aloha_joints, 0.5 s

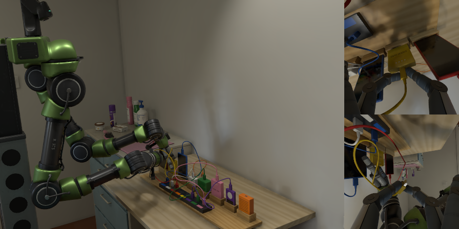R joints 4 -23 126 52 -40 -156, 456 -68 179, 36 88 -32, -93 36 -5, 47, tips 0 -8 146, 12 102 130, -12 11 146. L joints -34 18 93 123 96 97, 606 22 128, 46 5 -89, 32 92 22, 53, tips 0 16 144, 12 -103 128, -12 -6 139. Torso joints 583. Base. Camera -201 -1519 748, 46 86 -23, 88 -48 -5
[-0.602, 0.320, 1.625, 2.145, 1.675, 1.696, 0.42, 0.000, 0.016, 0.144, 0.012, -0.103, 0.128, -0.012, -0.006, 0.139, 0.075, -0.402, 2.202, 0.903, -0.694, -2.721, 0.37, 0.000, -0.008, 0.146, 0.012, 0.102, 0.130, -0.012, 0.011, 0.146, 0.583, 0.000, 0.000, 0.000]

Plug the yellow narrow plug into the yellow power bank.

[-0.600, 0.325, 1.624, 2.150, 1.681, 1.686, 0.30, 0.000, -0.003, 0.144, 0.012, -0.103, 0.128, -0.012, 0.008, 0.132, 0.076, -0.399, 2.201, 0.901, -0.696, -2.718, 0.25, 0.000, -0.003, 0.144, 0.012, 0.104, 0.128, -0.012, 0.002, 0.143, 0.583, 0.000, 0.000, 0.000]
